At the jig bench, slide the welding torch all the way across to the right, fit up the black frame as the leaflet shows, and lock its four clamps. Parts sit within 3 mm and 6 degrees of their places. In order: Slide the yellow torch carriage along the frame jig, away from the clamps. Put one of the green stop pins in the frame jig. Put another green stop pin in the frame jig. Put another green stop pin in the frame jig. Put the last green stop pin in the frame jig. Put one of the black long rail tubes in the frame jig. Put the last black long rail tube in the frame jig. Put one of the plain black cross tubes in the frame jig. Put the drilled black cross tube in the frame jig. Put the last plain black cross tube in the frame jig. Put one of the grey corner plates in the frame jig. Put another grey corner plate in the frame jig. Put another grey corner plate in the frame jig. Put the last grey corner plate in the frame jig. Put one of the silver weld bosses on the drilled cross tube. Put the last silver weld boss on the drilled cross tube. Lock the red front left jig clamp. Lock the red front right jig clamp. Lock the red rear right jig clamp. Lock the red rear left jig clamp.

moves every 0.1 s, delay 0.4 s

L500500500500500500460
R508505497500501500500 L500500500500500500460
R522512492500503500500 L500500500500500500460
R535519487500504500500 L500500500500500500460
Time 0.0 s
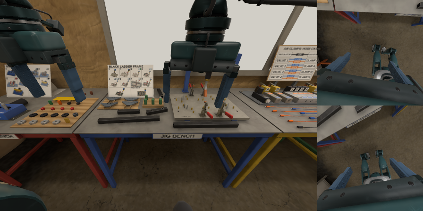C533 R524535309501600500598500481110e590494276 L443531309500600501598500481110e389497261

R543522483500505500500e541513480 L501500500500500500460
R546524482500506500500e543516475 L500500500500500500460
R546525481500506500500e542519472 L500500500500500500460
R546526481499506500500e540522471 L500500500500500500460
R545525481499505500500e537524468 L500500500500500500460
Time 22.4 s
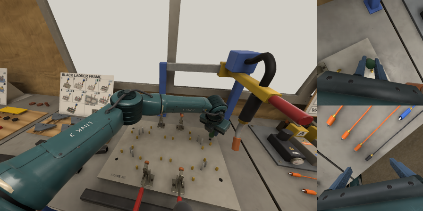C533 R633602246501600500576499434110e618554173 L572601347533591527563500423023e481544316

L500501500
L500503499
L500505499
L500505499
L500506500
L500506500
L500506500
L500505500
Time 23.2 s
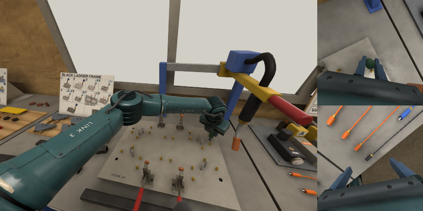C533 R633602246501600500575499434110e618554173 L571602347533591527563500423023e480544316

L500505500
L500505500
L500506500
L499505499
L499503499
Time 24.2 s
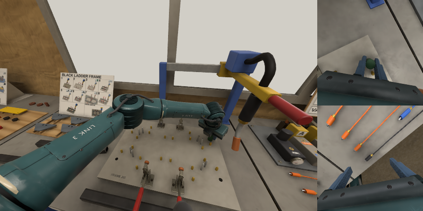C533 R633602246501600500576499434110e618554173 L572608347533590527563500423023e481547316

L499497500
L498484500
L493470501500499500500
L475471502499495501500
L455482503498491502500
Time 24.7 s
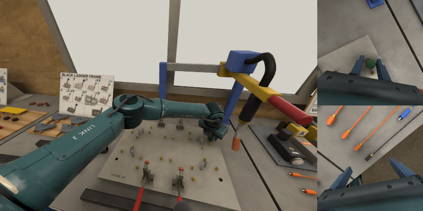C533 R633602246501600500576499434110e618554173 L572608347533590527563500423036e481547316

L444492504498488502500
L441498504498487502500
L439501503497487503500
L440501503497488503500
L439501503497488502500
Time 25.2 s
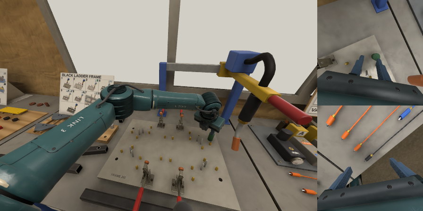C533 R633602246501600500576500434110e618554173 L562598347530591528568500427036e471540320

L440501503497487502503
L438502503497487502500
L440501503497488502500e453494491
L439501503497487502500
L440500503497487502500
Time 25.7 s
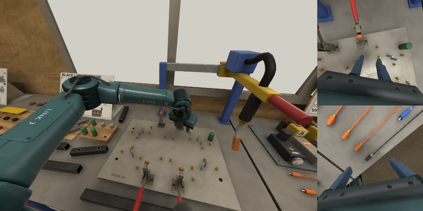C533 R633602246501600500576500434110e618554173 L531597349521593531583500444036e446535323

L440501503497487502500
L441500503497488501500
L441501502497488501500
L441500502497487501500
L440500503497487501500e463502473
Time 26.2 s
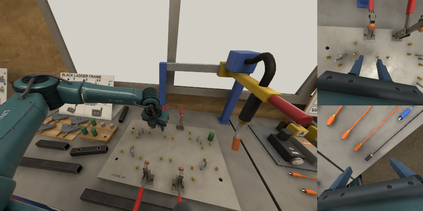C533 R633602246501600500575500434110e618554173 L503597350512595530593500462039e421533318

L441500503497488501500e465501471
L442500503497488501500e469503471
L441501503496487501500e473506472
L441500503497487500500e474507470
L442500502497488500503e477507471
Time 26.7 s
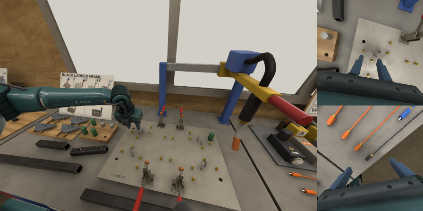C533 R633602246501600500576500434110e618554173 L468597352504596527599500486039e399535305

L441500502497488500500e480505471
L443500503497488500500
L451500503498489500500
L462500502498492501500
L478500501499495501500
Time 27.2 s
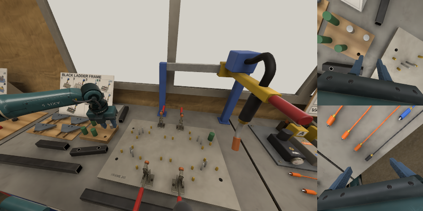C533 R633602246501600500576500434110e618554173 L438597353499598521600499508041e384538290

hold
hold
hold
hold
L500509501
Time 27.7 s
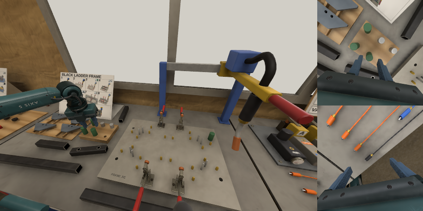C533 R633602246501600500576499434110e618554173 L416597354496599517597500524042e379540280

L500517502
L500521502
L501520501
L500519500
L500516500500500500471
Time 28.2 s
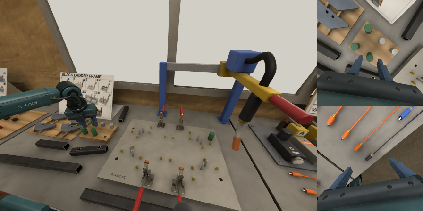C533 R633602246501600500576499434110e618554173 L415597354496598517597500525042e379540281

L500510500
L500504500
hold
hold
hold
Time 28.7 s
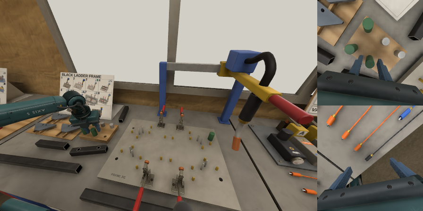C533 R633602246501600500576499434110e618554173 L415608355495598517597500525037e379542282

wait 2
L502484499
L507470497500501500500
L526470491500505499500
L545482484500509499500
L554490480500510500500e509492515
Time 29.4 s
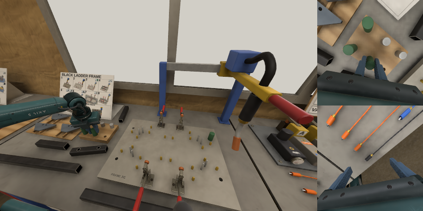C533 R633602246501600500576499434110e618554173 L415609355495598517597500525023e379542282

L555492480500510500500e512490519
L555493479500511500500e515490522
L554495479500511500500e518491524
L554495479500510499500
L554495479499510499500
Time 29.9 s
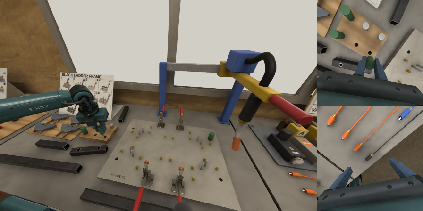C533 R633602246501600500576499434110e618554173 L434599348497598517599500513023e381540285

L555494479499510499500
L554494480500510500500
L555494479500511500500e538489530
L554495479500511500500e542488528
L554494480500510499500e544489525
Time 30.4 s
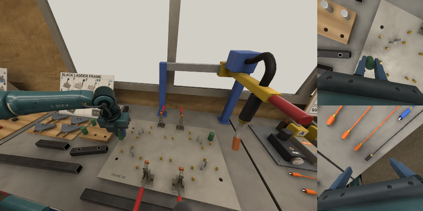C533 R633602246501600500575499434110e618554173 L459596338500598517600500496023e391535298

L554494480500510499500e547492523
L554494480500510499500e550493520
L554495479500510500500e552494517
L554495480500510500500e554495513
L554494479500511500500e554496509
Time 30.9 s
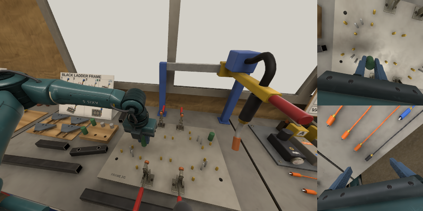C533 R633602246501600500575499434110e618554173 L491593327504598517597500476023e411529313

L555494479500511499500e553497505
L555494479500511499500e555496500
L554494480500510499500
L554494480500510499500
L554495480500510499500
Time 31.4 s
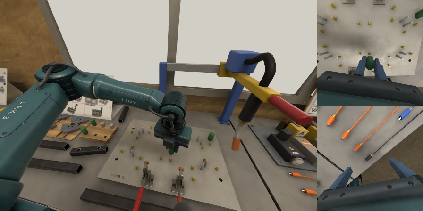C533 R633602246501600500576499434110e618554173 L519591316506598516591501458023e439527321

L554498480500510500500
L549510482500509500500
L540524485500508499500
L524532491500505499500
L509532497
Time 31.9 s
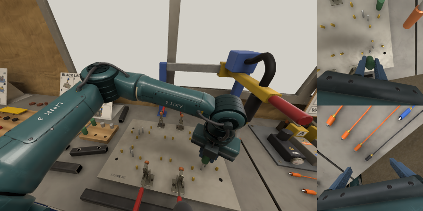C533 R633602246501600500575499434110e618554173 L548588305510599514582500442023e468526319

L501520500
hold
hold
hold
hold
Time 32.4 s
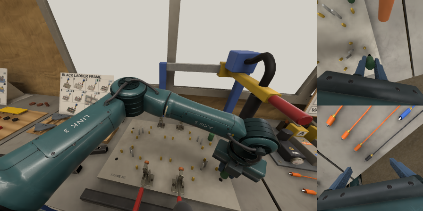C533 R633602246501600500576499434110e618554173 L562601300511599513576500435023e485534314

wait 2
L500501501
L501503501
L501504500501500500500
L501505499
L500505499
L500506500
L500506500
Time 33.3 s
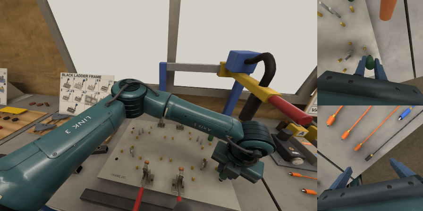C533 R633602246501600500575499434110e618554173 L562602300511599513576500435023e485535314

L500505500
L500505500
L500505500
L500506500
L500504500
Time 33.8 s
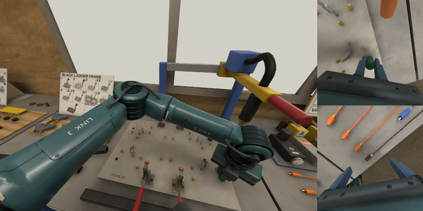C533 R633602246501600500575499434110e618554173 L562605300511598514576501435023e485536313

L500502500
hold
hold
L500499499500500500513
hold
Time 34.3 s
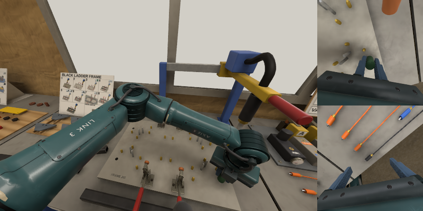C533 R633602246501600500576499434110e618554173 L562608300511598514576501435023e486538313

hold
L499497500
L498485501
L494472503500499500500
L479472508499495500500
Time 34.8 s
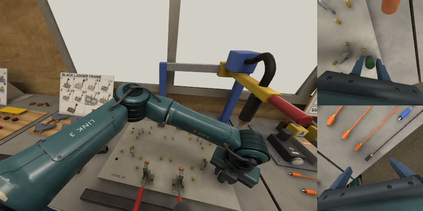C533 R633602246501600500576499434110e618554173 L562608300511598514576501435036e486538313

L462481514498491501500
L451491518498488501500
L448497518499488501500
L446500519499488502500
L446501519498488502500
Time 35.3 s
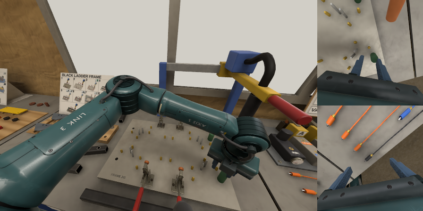C533 R633602246501600500576500434110e618554173 L558599301511598514578500437036e481533315

L445501519498487502500e449495504
L446501518498487501500
L447500518498487501500
L447501518498488501503
L447500519498488501500
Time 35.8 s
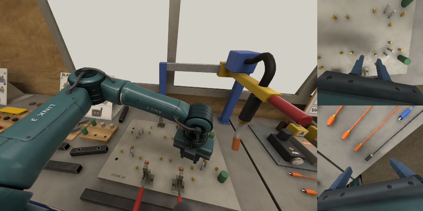C533 R633602246501600500576500434110e618554173 L529597311506599513590500457036e456530322

L447500519499488501500
L447500519499487501500e450499482
L447501519498487501500
L448500519498488501500
L448500518498488501500
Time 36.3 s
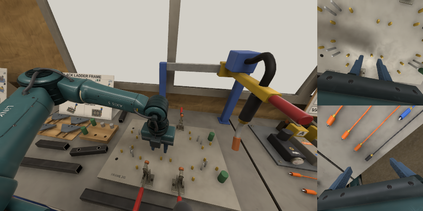C533 R633602246501600500575500434110e618554173 L501597321503599511598499478039e428530320

L447500518498487501500
L447500518499487500500
L447501519499488500500
L447500519499488500500e474505473
L447500519498487501500
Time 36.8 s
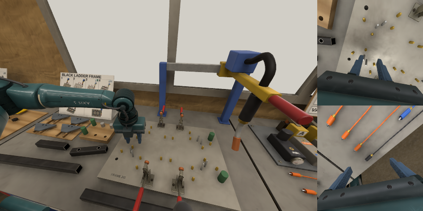C533 R633602246501600500576500434110e618554173 L474597331500600508600500501039e404532308

L447500519498487500500
L447501519498488500500
L447500519499488500500
L448500519499488500500
L448500519499487500503
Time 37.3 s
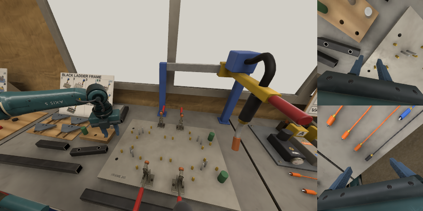C533 R633602246501600500576500434110e618554173 L446597340499600505597500523039e387535294

L447500519499487500500
L449500518499488500500e498499496
L456500516499490500500
L467500513500492500500
L482500507
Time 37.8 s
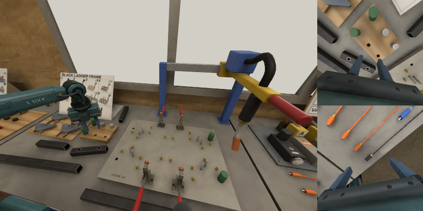C533 R633602246501600500576499434110e618554173 L418597350500600502590499544042e381539284

L493500502
L500500500500500501500
hold
hold
hold
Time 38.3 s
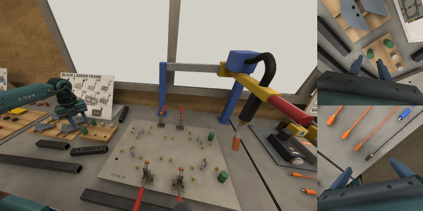C533 R633602246501600500575499434110e618554173 L401597356501600500583499556042e380539283

L500508501
L499517502
L499521502
L500520502
L500517501
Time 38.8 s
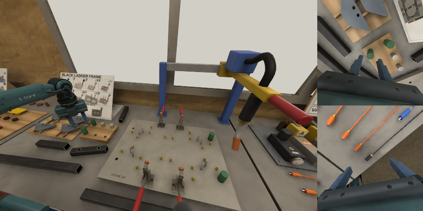C533 R633602246501600500576499434110e618554173 L401597356500600500583500556042e380539283

L500515500500500500471
L500510500
L500505500
L500501500
hold
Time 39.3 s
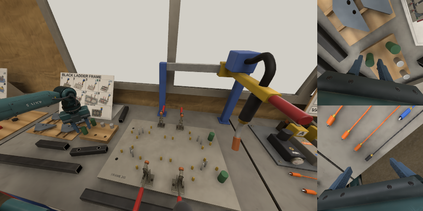C533 R633602246501600500576499434110e618554173 L401607357500600500583500556042e381541285

hold
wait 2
L502484500
L507470501
L526471504500501500500
L546485506500502499500e512490518
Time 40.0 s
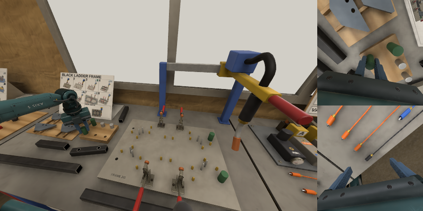C533 R633602246501600500576499434110e618554173 L401609357500600500583500556023e381542285

L556494508500502500500
L556496508500502500500
L557497507500502500500
L557498507500502500500
L557498508500503499500
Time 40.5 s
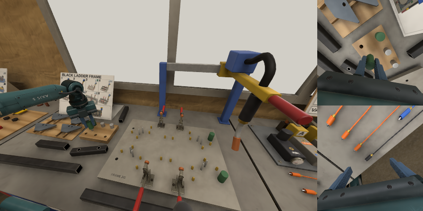C533 R633602246501600500575499434110e618554173 L411600358500600500583500555023e383539288

L557497508500503499500e531493527
L556497507e534492526
L554498507500502500500
L544506506
L531512505
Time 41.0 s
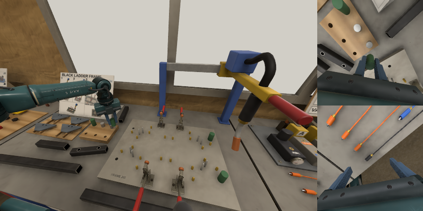C533 R633602246501600500575499434110e618554173 L440599362500600500585500552023e395536302

L514509502
L504503500501501500500
L500499500
hold
hold
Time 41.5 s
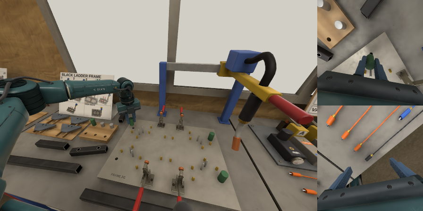C533 R633602246501600500576499434110e618554173 L465600365500600500587500549023e411535314

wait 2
L500501500
L500503501
L499505501
L499505501
L499506500
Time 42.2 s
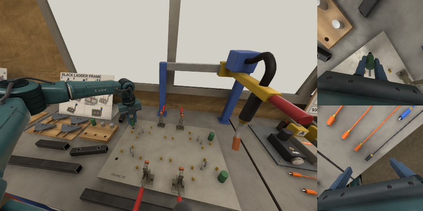C533 R633602246501600500576499434110e618554173 L466601366500600500587500549023e412535314

L500506500
L500506500
L500505500
L500505500
L500505500
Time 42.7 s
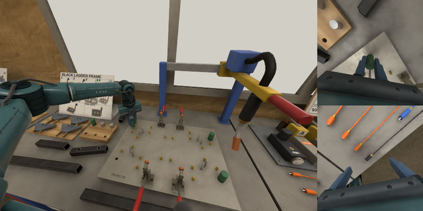C533 R633602246501600500576499434110e618554173 L466604366500600500587500549023e412536314

L500505500
L500505500
hold
hold
hold
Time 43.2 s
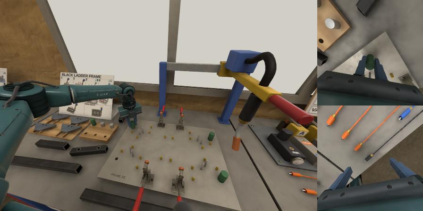C533 R633602246501600500575499434110e618554173 L466607366500600500587500549023e412537315

L500501500500500500513
hold
hold
L500497500
L499485500
L495473501
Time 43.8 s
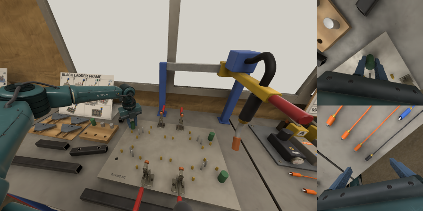C533 R633602246501600500575499434110e618554173 L466608366500600500587500549029e413538315

L480472503500499500500
L462480505500498500500
L450489506500498500503e475495484
L447496507500498500500
L447500507500498500500
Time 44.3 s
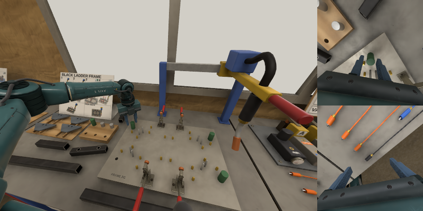C533 R633602246501600500575499434110e618554173 L464601366500600501587500549036e412536314

L446501507500497500500
L445500507
L445500507500498500500
L446500507500498501500
L448500506500498501503
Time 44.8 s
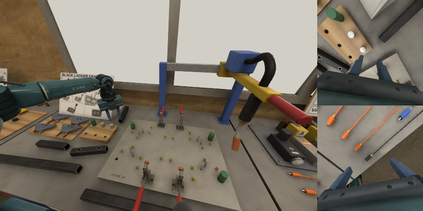C533 R633602246501600500576499434110e618554173 L438597369500600501585500552039e400535306

L456500505500498501500
L466500504500498500500
L481500503
hold
hold
